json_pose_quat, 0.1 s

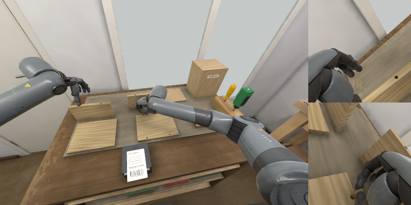R 613 -8 44, 0 0 -100, 74 67 0, 0, tips 16 36 107, 24 54 110, 6 45 64, -14 43 56. L 623 289 207, 0 0 -100, -100 5 0, 85, tips 17 4 124, 28 -97 125, 6 -98 124, -17 -97 121. Base. Head -8 43. Camera 132 -11 575, 73 -10 -68, -14 -99 0
{"right": {"position": [0.613, -0.008, 0.044], "rotation": [0.002, 0.405, 0.914, 0.001], "gripper": 0.000, "thumb": [0.016, 0.036, 0.107], "index": [0.024, 0.054, 0.110], "middle": [0.006, 0.045, 0.064], "ring": [-0.014, 0.043, 0.056]}, "left": {"position": [0.623, 0.289, 0.207], "rotation": [0.000, -0.688, 0.726, -0.002], "gripper": 0.085, "thumb": [0.017, 0.004, 0.124], "index": [0.028, -0.097, 0.125], "middle": [0.006, -0.098, 0.124], "ring": [-0.017, -0.097, 0.121]}, "base": [0.000, 0.000, 0.000], "head": [-0.137, 0.749]}

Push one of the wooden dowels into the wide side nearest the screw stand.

{"right": {"position": [0.612, -0.008, 0.036], "thumb": [0.020, 0.051, 0.099], "index": [0.024, 0.039, 0.099], "ring": [-0.013, 0.043, 0.056]}, "left": {"index": [0.028, -0.097, 0.124], "ring": [-0.018, -0.097, 0.121]}}
